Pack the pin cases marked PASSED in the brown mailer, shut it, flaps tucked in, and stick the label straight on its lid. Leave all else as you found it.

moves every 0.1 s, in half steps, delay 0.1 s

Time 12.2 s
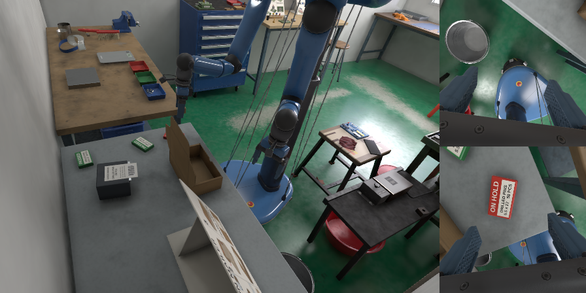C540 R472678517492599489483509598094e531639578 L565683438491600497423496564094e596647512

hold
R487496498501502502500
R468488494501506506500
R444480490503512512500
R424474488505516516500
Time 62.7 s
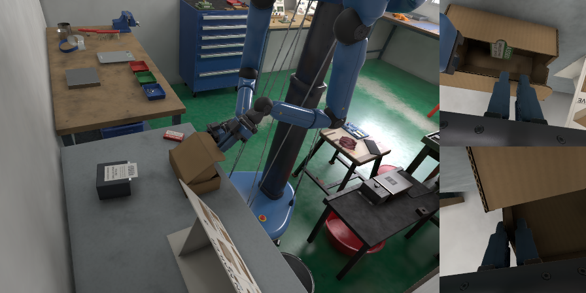C540 R491683473411519458542495409014e552647573 L520674453437571467546500411014e634645484

R515496508
R528492519501500498500
R526488538508498491500
R511482553514494484500
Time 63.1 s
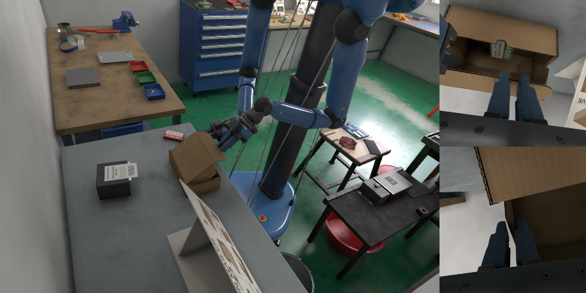C540 R496682477412523458542496409014e553647579 L520674453437571468546500411014e634645484

R489472549521494471500
R473464537528496459500
R467458509528496452500
R466458485526498451500
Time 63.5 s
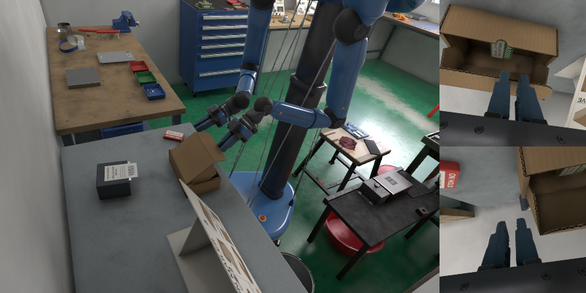C540 R491674485425554462545500411014e556646584 L520674453437571467546500411013e634645484

R467466466525500449500
R474476451527500449500
R483494434526498451500
R492510419524500454500
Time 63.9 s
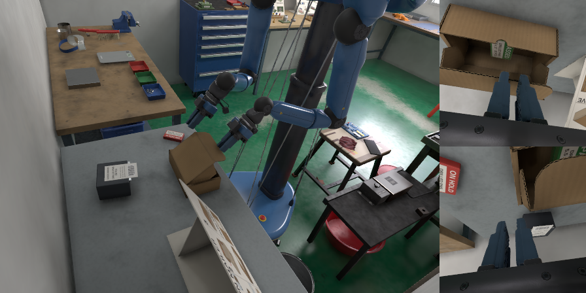C540 R486669475452584475546500411014e546646557 L520674453437571467546500411014e634645484

R498520411521500459500
R500524411518500462500
R501530415515500471500
R500534421511500480500
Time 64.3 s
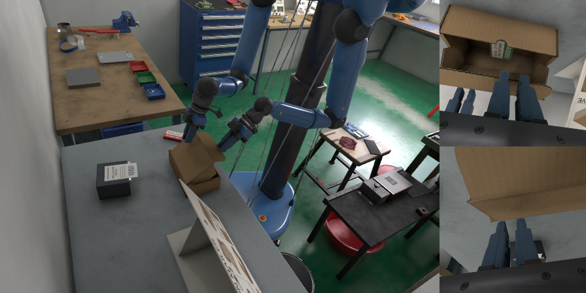C540 R486674455477597489546500411014e533637531 L520674453437571468546500411014e634645484

R502536435506500486500
R503534451502500491500
R507530473
R510526493
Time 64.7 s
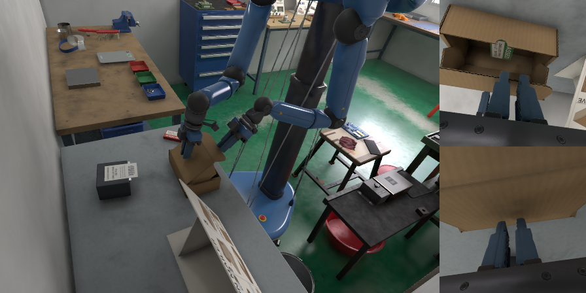C540 R487682444485599492546500411014e529630521 L520674453437571468546500411014e634645484

R508516500
R504508501500500500500
hold
hold
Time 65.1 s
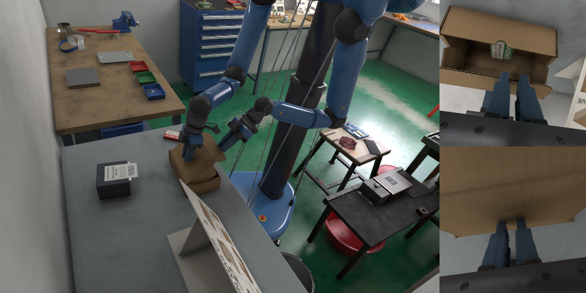C540 R488683444484598492546500411014e530630521 L520675453437571468546500411014e635645484

R501504502502504499500 L495508495497502505500
R499502502502506499500 L492516494494502510500
R499504502500504500500 L494520493495502512500
L494520493494502514500
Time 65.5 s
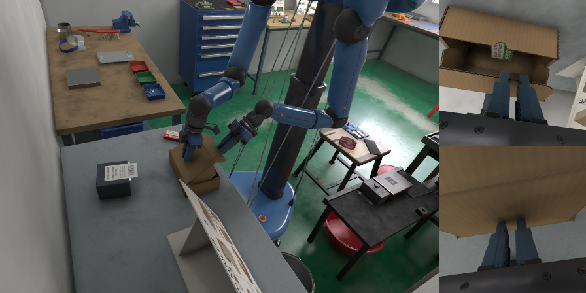C540 R487683444485599492543500410014e530630521 L519677453433567467544500410014e637644485

R501504502 L494518493494502514500
R502504501 L495516495493502512500
L494516493493500512500
L492514494494500514500
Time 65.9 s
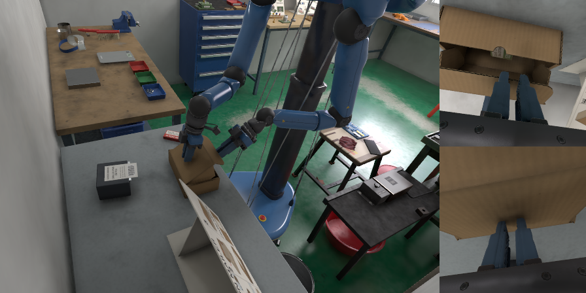C540 R487683444484598492543500410014e530630521 L519681452427558465543500410014e640643486

R502504499 L490516493494500514500
L485518492493500512500
L478520490495500510500
L471522487496500509500
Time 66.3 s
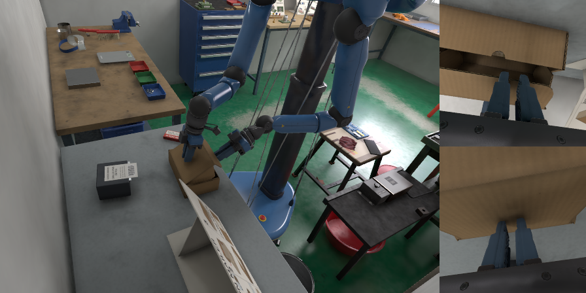C540 R488683444484598492543500410014e530630521 L516685451421550463543500410014e640644485

R502504501 L468518484
L471512485499500502500
R502506501 L478510490
R502508501 L488510493
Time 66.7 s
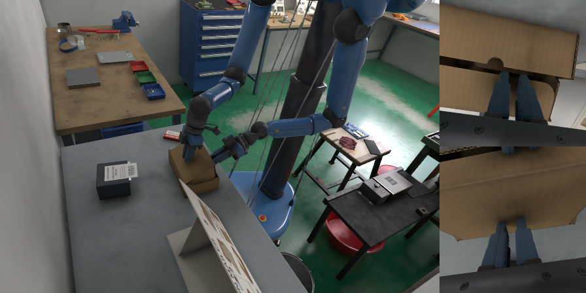C540 R488684444484598492543500410014e530630521 L511689448420547463543500410014e634645485

R504510501 L493508496
R505512503 L495506497
R505512503 L498502499
R505514503 L500500500
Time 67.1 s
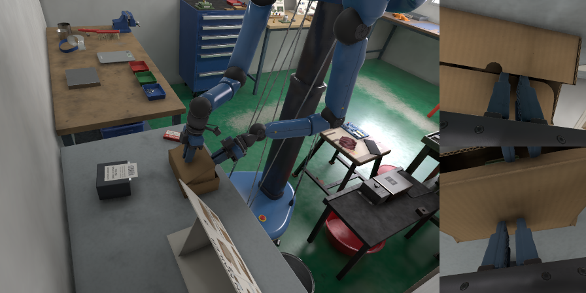C540 R488685444484598492543500410014e530631522 L510690448420547462543500410014e634645485

R505514503 L504498501
R505518503 L507496502
R505518503 L507496504
R502512501 L505498503
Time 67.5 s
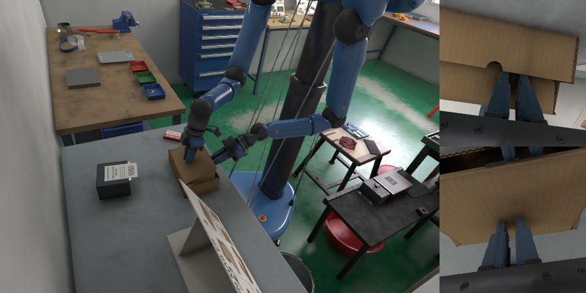C540 R489686445484598492543500410014e531631522 L512689449420547462543500410014e635645485

R502512501 L500498500
hold
hold
hold
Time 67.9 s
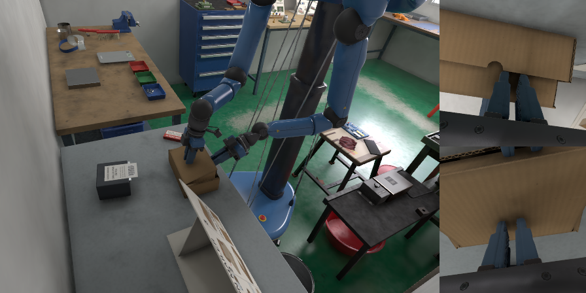C540 R489687445484598492543500410014e531631522 L513689449420547462543500410014e636645485

L509488504
L524476510
R502512501 L534472515
R502518501 L538470518
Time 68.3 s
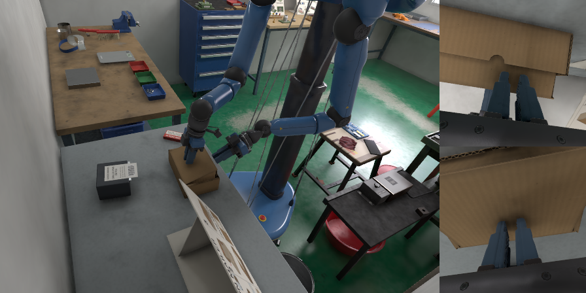C540 R489687445485599493543500410014e531631522 L517685451420547462543500410014e642643486

R502520501 L535472515
R500518500 L526478511
R500516500 L512488507
R498516501
